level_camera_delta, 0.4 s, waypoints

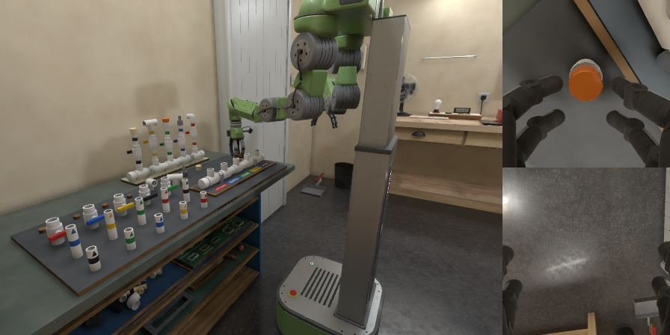R 452 253 1608, 0 100 0, -74 0 67, 126, tips 18 -74 147, 18 74 147, -18 74 147, -18 -74 147. L -80 358 1309, 0 100 0, 33 0 -94, 42, tips 19 29 147, 18 -29 147, -18 -29 147, -18 29 147. Base. Camera 417, 0 31 95, 100 2 0

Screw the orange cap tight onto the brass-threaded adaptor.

R500500500500500500500m500500500 L511500490499398500500t500500500i500500500m500500500r500500500 B500500500
